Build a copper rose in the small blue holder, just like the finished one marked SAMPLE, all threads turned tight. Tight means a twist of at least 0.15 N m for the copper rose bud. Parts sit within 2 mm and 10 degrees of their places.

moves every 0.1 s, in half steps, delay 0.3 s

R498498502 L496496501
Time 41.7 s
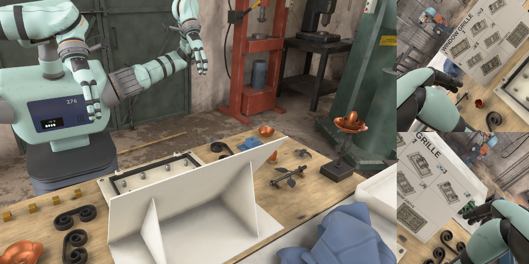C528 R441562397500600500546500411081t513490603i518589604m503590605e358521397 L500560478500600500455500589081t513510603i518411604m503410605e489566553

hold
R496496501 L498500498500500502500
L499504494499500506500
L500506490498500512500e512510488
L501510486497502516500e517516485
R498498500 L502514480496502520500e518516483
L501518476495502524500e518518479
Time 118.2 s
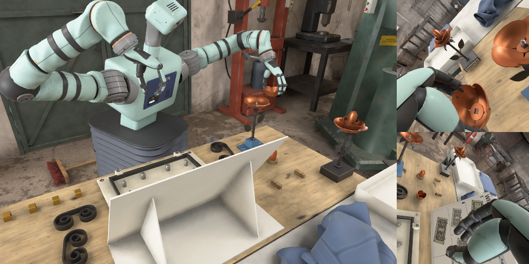C528 R472560422500600500599500483018t513524604i518554606m503555605e387555420 L577587512500600500435500576059t513496604i518424605m503425605e558557605

L438492441500452500500
L437516439500456500500
L450524454500466498500
L465520471500476498500
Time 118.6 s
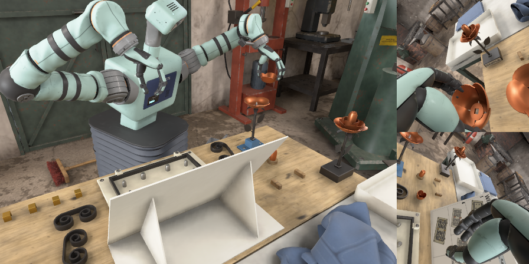C528 R472560422500600500599500483018t513524604i518554606m503555605e387555420 L569574504500600500411500546059t513496604i518424605m503425605e558545591

L482512488498488500500
hold
L499498504500500502500
hold
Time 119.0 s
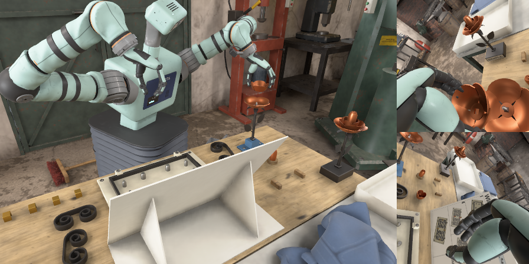C528 R472560421500600500599500483018t513524604i518554606m503555605e387555420 L559579494501600501403501524059t513496604i518424605m503425605e555537574

hold
L497500493
L495506485500498498500
L492512480503496496500
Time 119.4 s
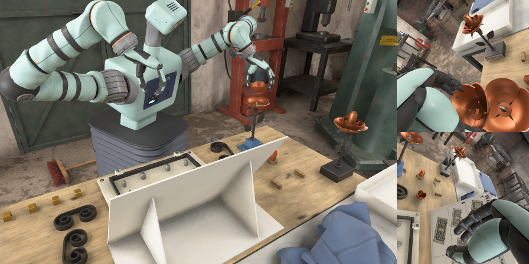C528 R472560422500600500599500483018t513524604i518554606m503555605e387555420 L559580494500600500403500524059t513496604i518424605m503425605e555537573

L492516480
L495520485
L495522493500500500500
L498520500
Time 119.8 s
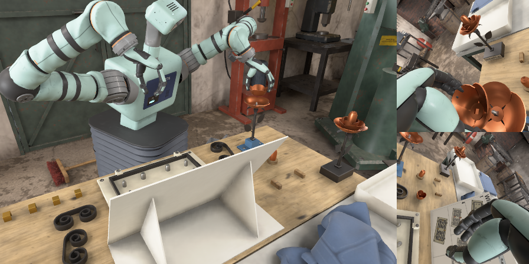C528 R472560422500600500599500483018t513524604i518554606m503555605e387555420 L558582490501600502402501522059t513496604i518424605m503425605e554537568

L500518502
L499516504
L499514504
L500510502
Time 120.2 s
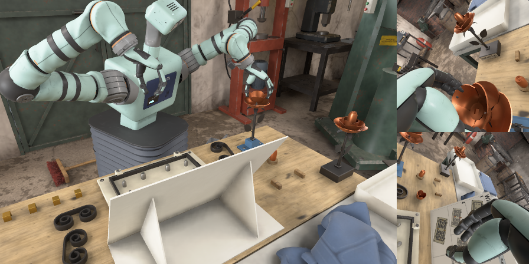C528 R472560422500600500599500483018t513524604i518554606m503555605e387555420 L557588488501600502402501522059t513496604i518424605m503425605e555539565

L500506502
hold
L499500504
hold
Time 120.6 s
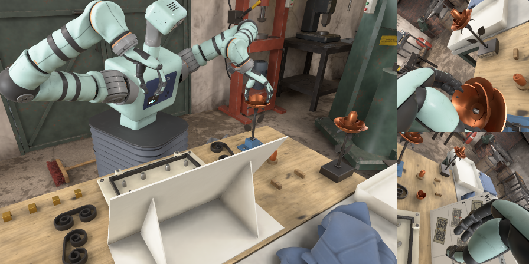C528 R472560422500600500599500483018t513524604i518554606m503555605e387555420 L557591488502600502402501522059t512496604i518424605m503425605e556540564

hold
L500498502
hold
Lt502488500m501505499
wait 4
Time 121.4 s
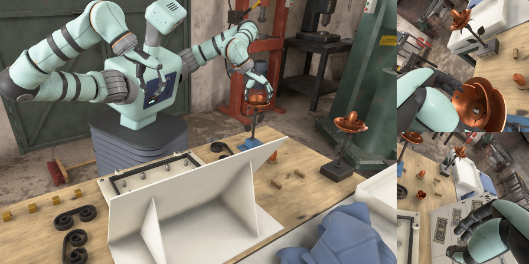C528 R472560422500600500599500483018t513524604i518554606m503555605e387555420 L557591488501600502402501522059t512496604i518424605m503425605e556540564

L500496502
R503500505t500497500i500503500m500503500 Lt500491500i500505500m500503499
R518512510500502500500t500491500i500509500m500509500 L499498504t500497500i500502500m500501500
R538528514t500486500i500514500m500514500 Lt500501500i500499500m500499500
R562548518500504500500t500483500i500517500m500516500 L499498504500498500500t500502500i500499500m500499500
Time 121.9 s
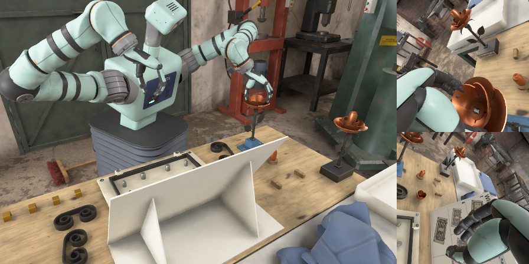C528 R472560422500600500599500483018t513524604i518554606m503555605e387555420 L557591488501600502402501522059t513496604i518424605m503425605e556540564

R581566524500506500500t500487500m500513500 L499496504t500502500i500498500m500498500
R590574528500506498500 L500488502t500503500i500497500m500497500
R594578529498506498500 L499476504500502498500t500507500i500493500m500493500
R596578529498504498500 L498462510500504498500t500509500i500492500m500492500
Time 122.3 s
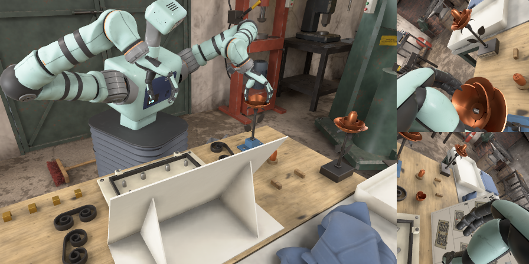C528 R480567424499600500598501481042t513512605i518567606m503567605e391553418 L557591488501600502402501521061t513497604i518423605m503424605e556540564

R596578531500504498500t500499500i500501500 L500452520500510500500t500508500m500495500
R596580531500506498500e609500483 L504448544500522502500t500503500i500499500
R598580531498506498500 L507448571500536502500t500499500
R598578531498506498500 L510448596500546502500
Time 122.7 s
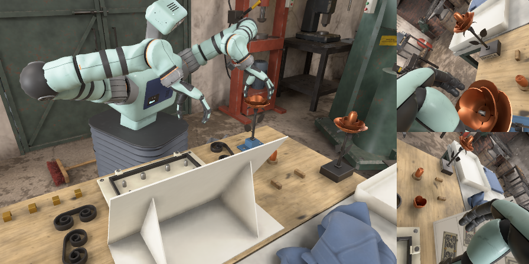C528 R502585430499600500597501477057t513504605i518574606m503575605e409550412 L557587488502600503403501523074t513504604i518416605m503418605e555538565

R596578531499506496500 L511450610500552502500i500501500
R592576528499506496500 L510454618500550502500
R583568524498506498500 L509458620500544502500
R562552518 L509462620502536502500
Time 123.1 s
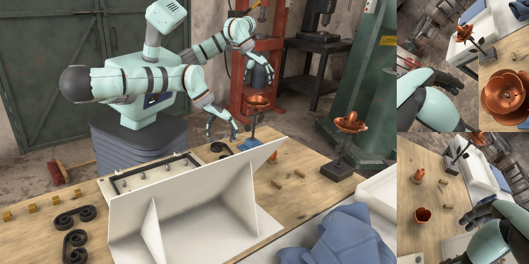C528 R523603436498600500596502473058t512504605i518575606m503575605e434552410 L559575502502600501412501547078t513506604i518415605m503416605e556540586

R540534512 L509464620502532502500
R519516506500502498500 L508466614502528502500
R504502501500502498500 L507470601502524502500
L505478576502518502500
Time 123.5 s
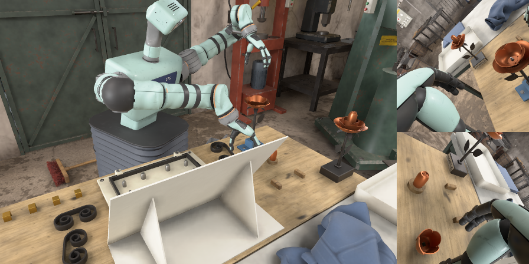C528 R541618441499600500595501470059t512504605i518575606m503575605e454559413 L561567529501600500432501574077t513506604i518416605m503416605e548548616

L505486550502512502500
L501492525502506500500
L499496506502502500500
hold
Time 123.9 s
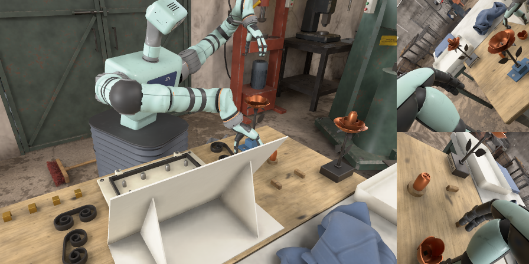C528 R544621442500600500595500469059t512504605i518575606m503575605e457561414 L563561551501600499447501585077t513506604i518416605m503416605e535553633

L496496499
hold
hold
R496498499 L496496499
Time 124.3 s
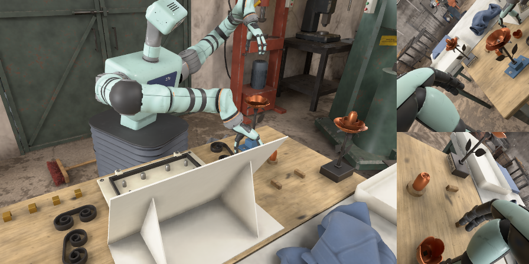C528 R544621442500600500595500469059t512504605i518575606m503575605e457561414 L564560554500600500450500586077t513506604i518416605m503416605e533554634

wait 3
R498498500500510500500
R498500502500520500500
R497502506500532500500
R497506507500542500500
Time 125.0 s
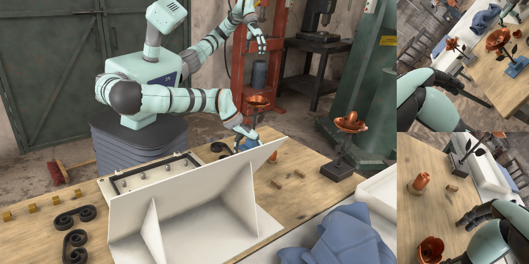C528 R544621442500600500595500469059t512504605i518575606m503575605e457561414 L563560554500600500450500586077t513506604i518416605m503416605e533554634

R497512506498544500500
R497518506498542500500
R495528503500530500500
R496536501500516500500
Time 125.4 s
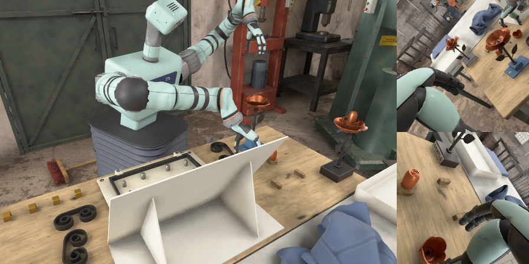C528 R544622443500600500585501447059t513504605i518575606m503575605e461560416 L563560554500600500450500586077t513506604i518416605m503416605e533554634

R498538502500508500500e519516508
R498534500
R498524500 L496496499
R496516501
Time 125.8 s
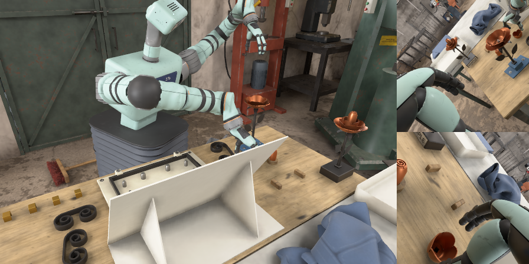C528 R544629444500600500571500429059t513504605i518575606m503575605e467561420 L563560554500600500450500586077t513506604i518416605m503416605e533554634

R496506501
hold
hold
Rt500504500i500496500m500495500
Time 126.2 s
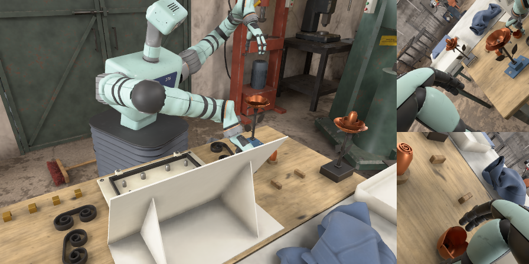C528 R544635444500600500570500428059t513504605i518575606m503575605e469564420 L563560554500600500450500586077t513506604i518416605m503416605e533554634

hold
Rt500504500m500495500
Rt500504500i500496500m500495500
Rt500504500i500496500m500495500
Rt500504500i500496500m500495500
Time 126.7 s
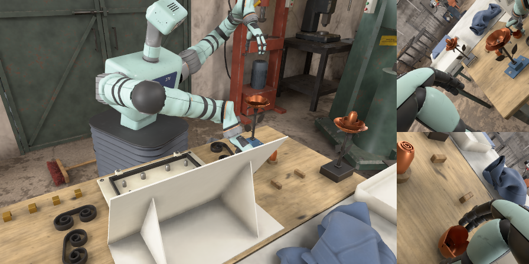C528 R544636444500600500570500428053t513506605i518572606m503572605e469564420 L563560554500600500450500586077t513506604i518416605m503416605e533554634

R498498500t500504500i500495500m500495500
Rt500504500i500495500m500495500
Rt500504500i500495500m500495500
Rt500499500i500494500m501500500
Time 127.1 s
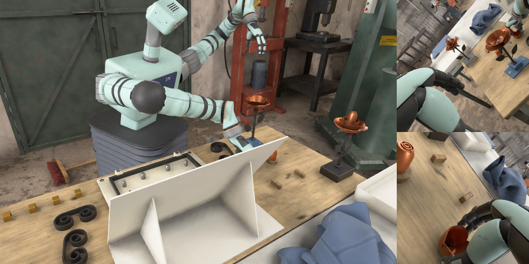C528 R543636444500600500570500428044t513510605i518568606m503566605e469564420 L563560554500600500450500586077t513506604i518416605m503416605e533554634

Rt500503500i500498500m500499500
Rt500508499i500496499m500499499
Rt501513498i499494498m500497499
Rm500497499
